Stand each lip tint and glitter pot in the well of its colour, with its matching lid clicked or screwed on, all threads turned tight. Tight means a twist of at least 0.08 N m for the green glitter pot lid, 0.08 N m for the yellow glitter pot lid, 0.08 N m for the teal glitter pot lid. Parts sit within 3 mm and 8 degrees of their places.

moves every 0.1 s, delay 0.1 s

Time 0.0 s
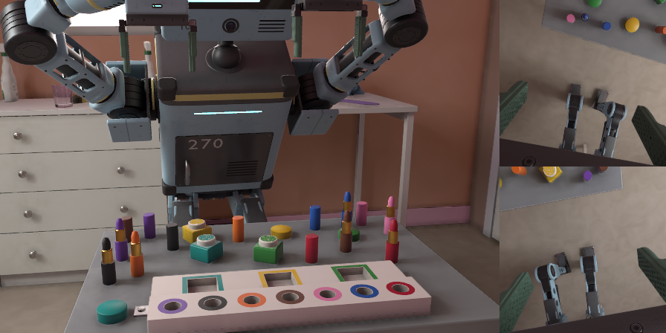C514 R458515485499600500402499481110e391496499 L537507489499600500402499481110e586489537

hold
B502498496
B507494484
B513488469
B519482454
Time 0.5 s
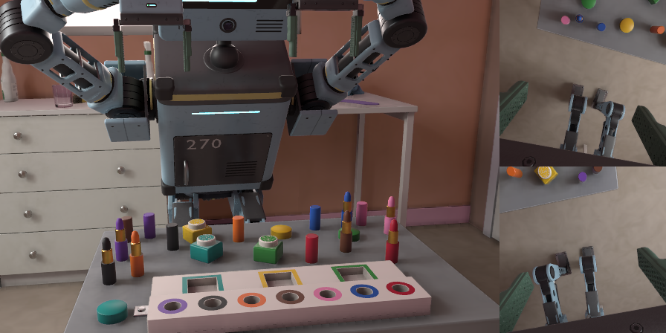C514 R453515484499600500401499484110e388496500 L533507486499600499401499484110e584489534

B525476442
B528473433
B529471429
B529471428
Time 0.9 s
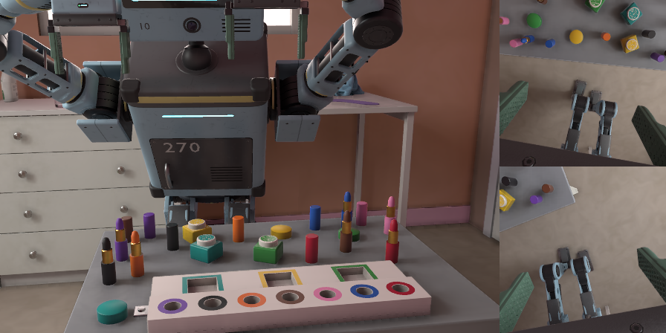C514 R423515477499600500400499502110e365496504 L502508465499600500400499502110e564489506

B529472431
B526475437
B521479448
B516484461
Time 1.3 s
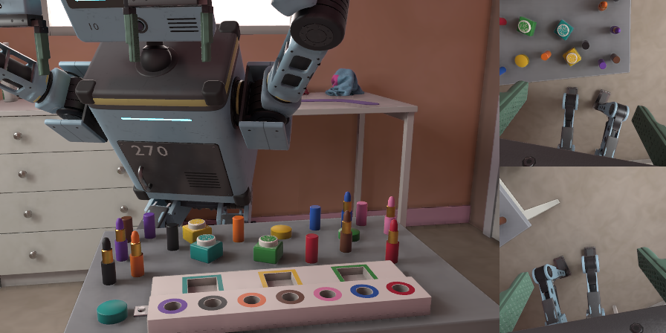C514 R386515477499600501403499523110e332496518 L461508448500600500403500523110e525489471

B510490476
B504496490
hold
hold
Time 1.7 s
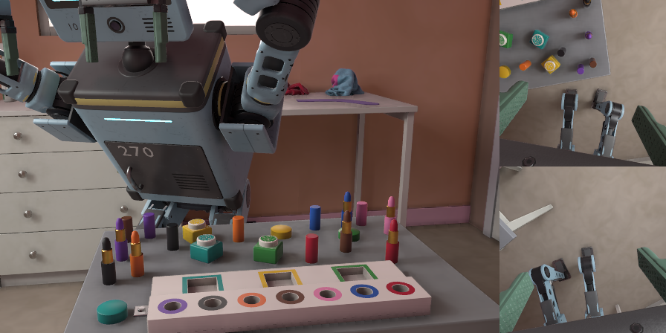C514 R379515478499600500404499528110e326496522 L452507446499600500404499527110e517489466

hold
hold
hold
hold
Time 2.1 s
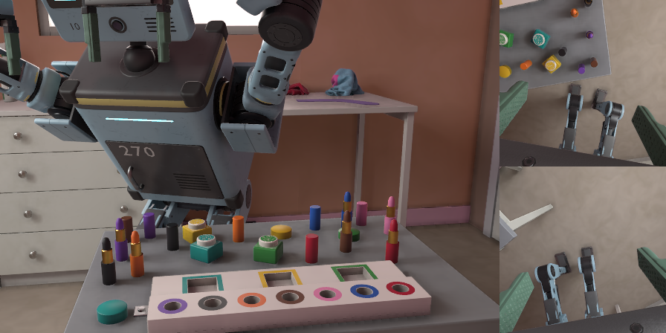C514 R379515478499600500404499527110e326496521 L452507446499600500404499527110e517489467

B500500502
B500500510
B500500520
B500500522
B500500514
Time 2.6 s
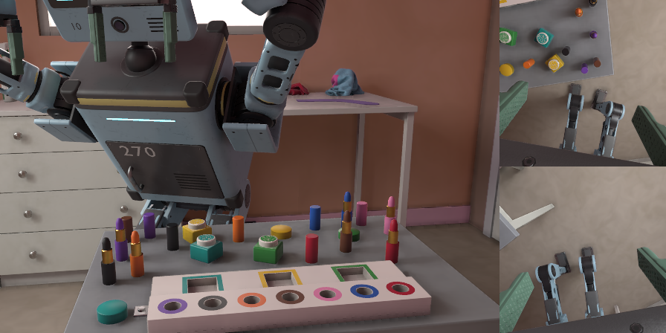C514 R383515476499600500403499524110e329496516 L457507446499600500403499524110e522489470

hold
hold
hold
hold
